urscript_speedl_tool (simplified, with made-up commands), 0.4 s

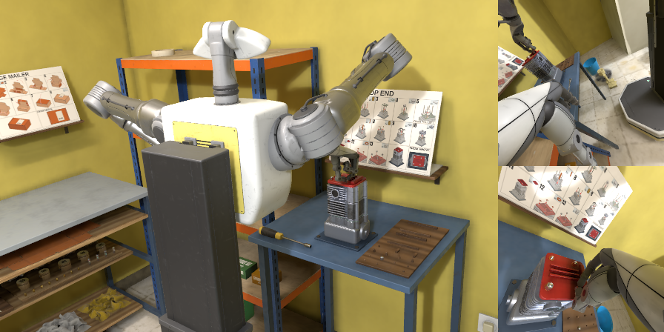R 291 577 1527, 10 99 -3, 93 -8 36, 0, tips 18 41 122, 20 61 125, 7 48 68, -11 46 60. L -192 701 1605, 0 100 0, -93 0 36, 74, tips 9 10 133, 16 -112 134, 6 -47 81, -11 -43 72. Base. Camera 817, -2 31 95, 100 8 0

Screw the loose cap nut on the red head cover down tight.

right: speedl(in_tool([0.001, -0.002, 0.000, -0.02, 0.00, 1.63]), a=5)
right: rq_move(255)
right: set_thumb([0.000, 0.000, 0.000])
right: set_index([0.000, 0.000, 0.000])
right: set_middle([0.000, 0.000, 0.000])
right: set_ring([0.000, 0.000, 0.000])
left: speedl(in_tool([-0.001, 0.001, 0.000, 0.00, 0.00, 0.00]), a=5)
left: rq_move(73)
left: set_thumb([0.000, 0.000, 0.000])
left: set_index([0.000, 0.000, 0.000])
left: set_middle([0.000, 0.000, 0.000])
left: set_ring([0.000, 0.000, 0.000])
set_base([0.000, 0.000, 0.000])
